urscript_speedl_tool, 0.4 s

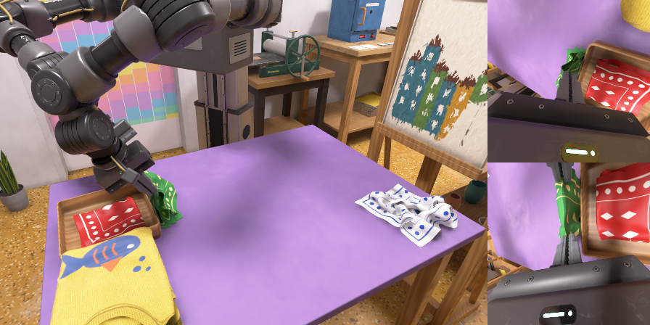R -273 425 668, 55 84 -4, -70 43 -57, 3. L -219 423 575, 32 87 36, -81 45 -37, 3. Base. Camera 1335, 0 52 85, 100 0 0

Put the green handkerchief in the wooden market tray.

speedl(in_tool([-0.013, 0.090, -0.002, -0.13, 0.02, -0.02]), a=5) # right
rq_move(252) # right
speedl(in_tool([0.006, 0.091, -0.001, -0.12, 0.02, 0.01]), a=5) # left
rq_move(255) # left
set_base([0.000, 0.000, 0.000])
